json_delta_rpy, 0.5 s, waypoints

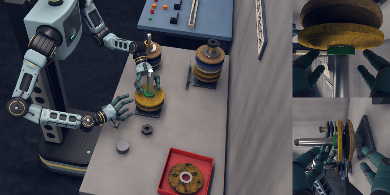R 435 -214 92, 70 72 -5, -4 -4 -100, 78, tips 19 -47 131, 19 47 131, -19 47 131, -19 -47 131. L 519 -118 130, 44 -76 -49, 87 50 0, 83, tips 18 49 132, 19 -50 132, -19 -43 131, -19 42 132. Base. Camera 702 -1256 1291, -12 68 -73, 98 19 2

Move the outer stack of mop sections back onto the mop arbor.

{"right": {"position": {"x": -0.1, "y": 1.4, "z": -0.6}, "thumb": {"thumb_x": 0.0, "thumb_y": -0.3, "thumb_z": 0.0}, "index": {"index_x": 0.0, "index_y": 0.5, "index_z": 0.0}, "middle": {"middle_x": 0.0, "middle_y": 0.4, "middle_z": -0.3}, "ring": {"ring_x": 0.0, "ring_y": -0.5, "ring_z": 0.0}}, "left": {"position": {"x": -63.9, "y": 78.9, "z": 2.7}, "rotation": {"roll": -5.6, "pitch": 7.4, "yaw": 0.6}, "grip": 0.71, "thumb": {"thumb_x": 0.0, "thumb_y": -1.6, "thumb_z": 0.1}, "index": {"index_x": 0.0, "index_y": 1.5, "index_z": 0.0}, "middle": {"middle_x": 0.0, "middle_y": -4.0, "middle_z": -0.1}, "ring": {"ring_x": 0.0, "ring_y": 4.6, "ring_z": -0.3}}, "base": {"forward": 0.1, "left": -0.1, "turn_left": 0.0}}
